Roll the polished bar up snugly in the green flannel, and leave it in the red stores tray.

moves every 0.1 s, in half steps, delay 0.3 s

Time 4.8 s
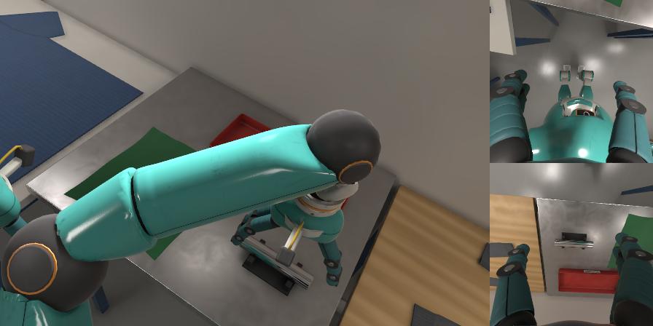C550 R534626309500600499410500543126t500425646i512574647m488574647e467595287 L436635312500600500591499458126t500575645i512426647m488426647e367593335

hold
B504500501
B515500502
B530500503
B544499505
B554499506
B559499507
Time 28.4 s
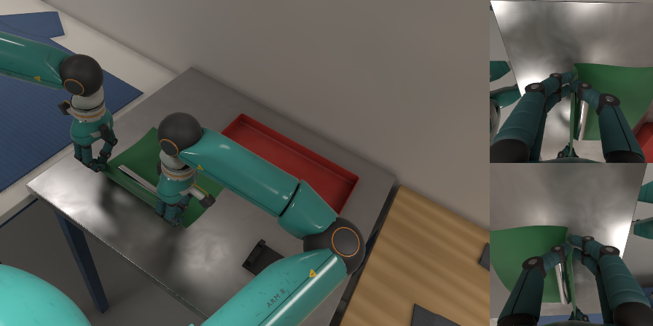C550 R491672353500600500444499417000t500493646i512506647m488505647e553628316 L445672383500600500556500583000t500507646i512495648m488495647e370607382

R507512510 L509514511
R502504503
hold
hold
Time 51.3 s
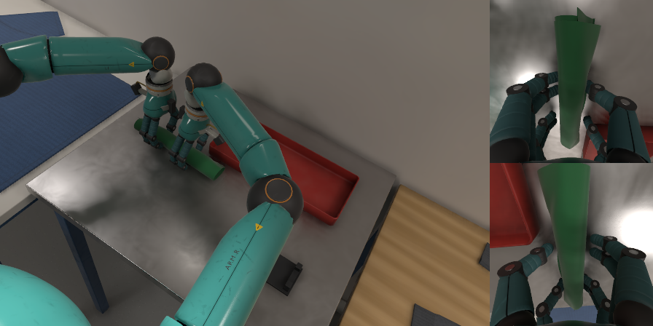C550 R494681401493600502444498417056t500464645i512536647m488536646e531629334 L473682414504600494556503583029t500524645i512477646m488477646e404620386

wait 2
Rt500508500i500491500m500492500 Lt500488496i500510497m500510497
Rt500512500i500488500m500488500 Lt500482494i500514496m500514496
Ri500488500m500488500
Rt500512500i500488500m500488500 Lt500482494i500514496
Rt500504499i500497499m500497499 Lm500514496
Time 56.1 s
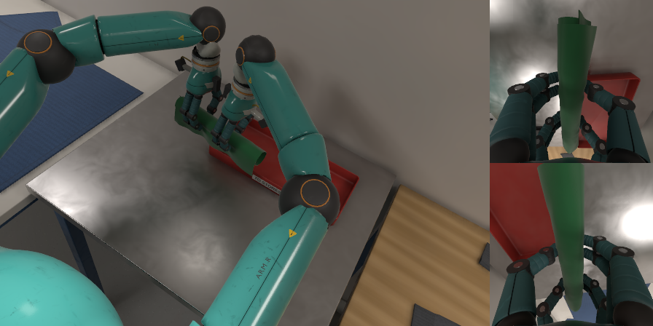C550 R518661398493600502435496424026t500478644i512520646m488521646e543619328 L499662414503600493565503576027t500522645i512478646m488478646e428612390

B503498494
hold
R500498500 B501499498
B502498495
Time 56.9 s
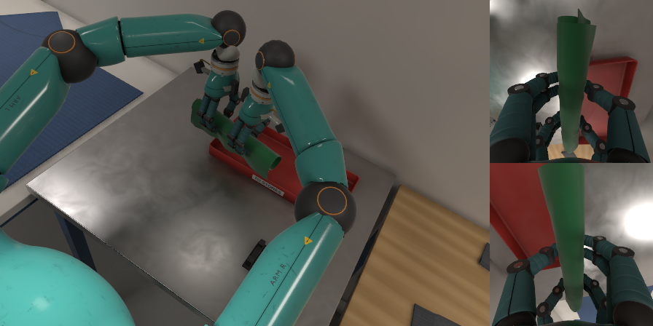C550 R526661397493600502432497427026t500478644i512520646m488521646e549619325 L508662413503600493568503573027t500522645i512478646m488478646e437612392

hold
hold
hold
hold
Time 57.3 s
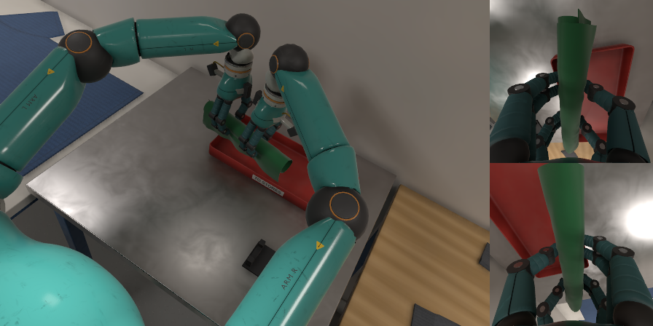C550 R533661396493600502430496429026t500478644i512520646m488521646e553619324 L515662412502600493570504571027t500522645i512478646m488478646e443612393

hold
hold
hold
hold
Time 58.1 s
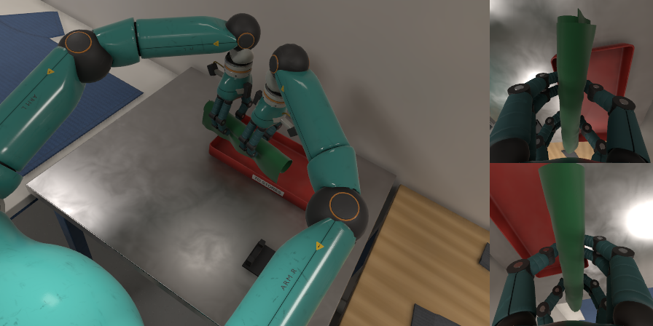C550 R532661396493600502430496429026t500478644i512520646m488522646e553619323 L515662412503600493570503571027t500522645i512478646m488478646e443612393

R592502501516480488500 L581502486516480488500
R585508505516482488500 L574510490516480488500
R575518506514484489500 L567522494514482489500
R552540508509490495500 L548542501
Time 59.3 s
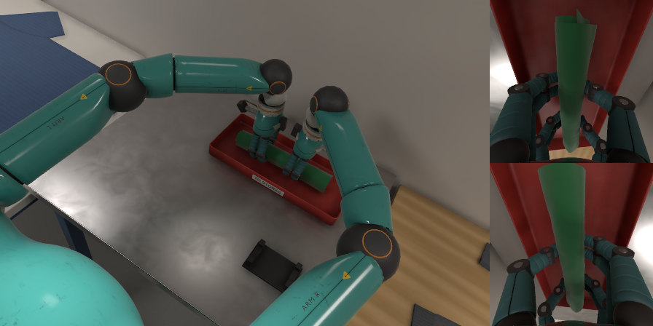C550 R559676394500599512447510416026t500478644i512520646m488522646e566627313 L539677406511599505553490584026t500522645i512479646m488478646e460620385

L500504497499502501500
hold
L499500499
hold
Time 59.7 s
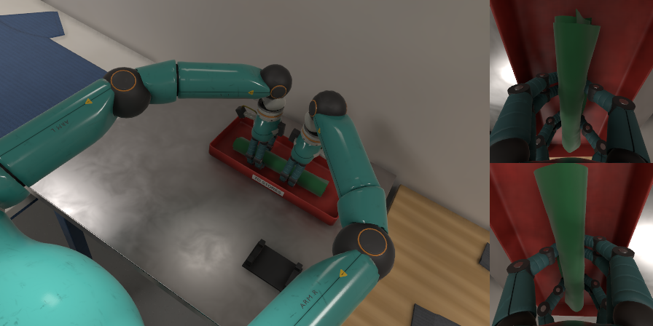C550 R558680392496600507447504415026t500478644i512520646m488522646e565629314 L538681405508600500553496585026t500522645i512479646m488478646e461623385

hold
R501500501 L500500500i500514496m500514496
Rt500511497i500492498m500491497 Lt500489496i500508497m500509497
Rt500499500i500502500m500501499 Lt500501500i500498500m500498500
Rt500491501i500510501m500508500 Lt500509501i500491501m500491501
Rt500490501i500511501m500509500 Lt500510501i500490501m500490501
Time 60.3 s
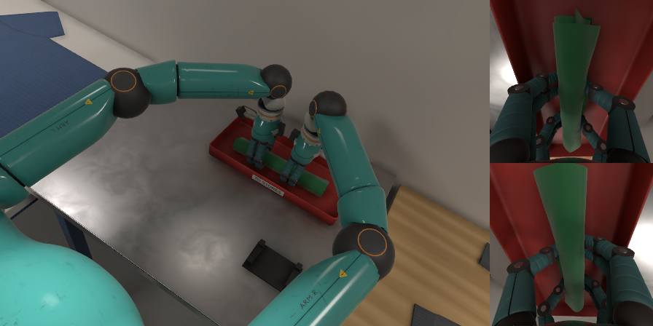C550 R559680392496600507447504415026t500478644i512520646m488522646e565630314 L538681405508600499553496584026t500522645i512479646m488479646e461623385

R499500499499500501500t500490501i500511501m500509501 Lt500509501i500490501
Rt500495500i500509500m500504500 Lt500504500i500491500m500496500
Rt500499500m500501500 Lt500501500m500499500
R500498500i500505500 L500498500
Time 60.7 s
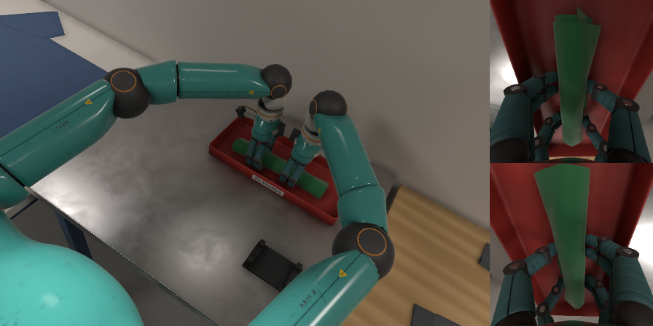C550 R559680392496600507447504415042t500470645i512528646m488529646e565629315 L538681405508600499554497584041t500530646i512473646m488471647e461623384

R500478500 L500478500t500499500
R499452499i500499500 L499452499i500500501
R497430497i500496500 L497430497i500503501
R497418497 L497418497
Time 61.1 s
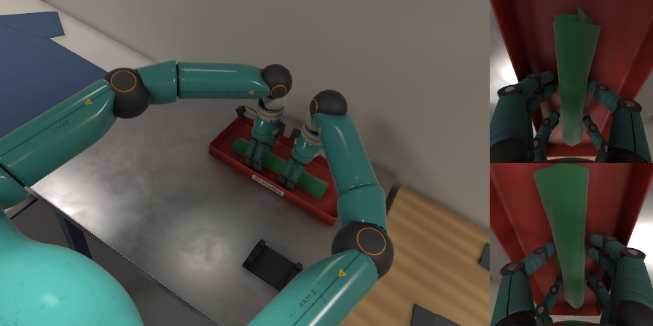C550 R559680392496600506447503415049t500467645i512535646m488531646e565629315 L538680405507600499554497584048t500533646i512466646m488469647e461623384

R499412499 L500414497i500503500
R500418497 L500420497
R499450499 L499450499
R499484499 L499482499
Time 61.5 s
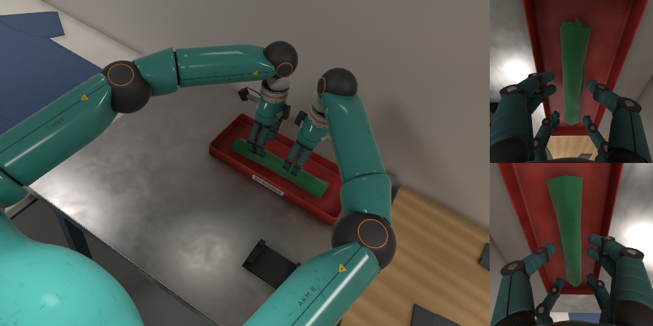C550 R558664392496600507447503415047t500467645i512532646m488531646e563623315 L537665404508600499554496584046t500532646i512468647m488469647e462617382

hold
hold
R500500500
hold
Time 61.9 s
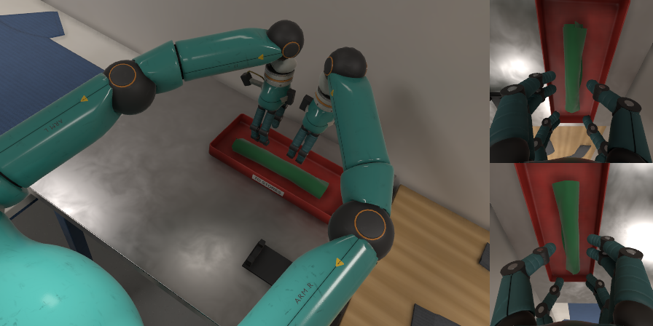C550 R558655392496600506447503415047t500467645i512532646m488531646e560618316 L537656404508600499554496584046t500532646i512469647m488469647e465613377

hold
hold
hold
hold
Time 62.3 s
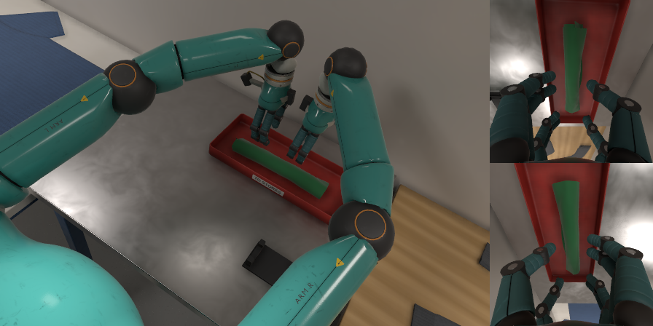C550 R558655392496600506447503415047t500467645i512532646m488531646e560618316 L537656404508600499554496584046t500532646i512469647m488469647e465613377

hold
hold
hold
hold
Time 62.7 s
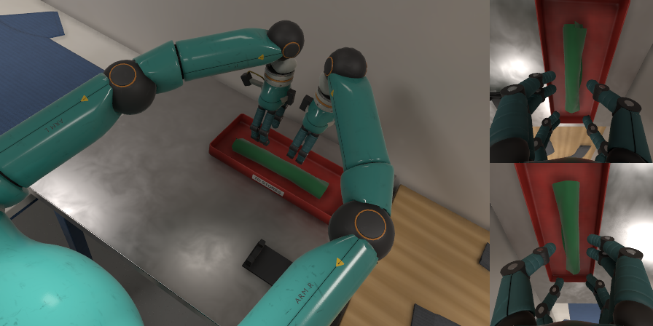C550 R558655392496600506447503415047t500467645i512531646m488531646e560618316 L537656404508600499554496584046t500532646i512469647m488469647e465613377

done
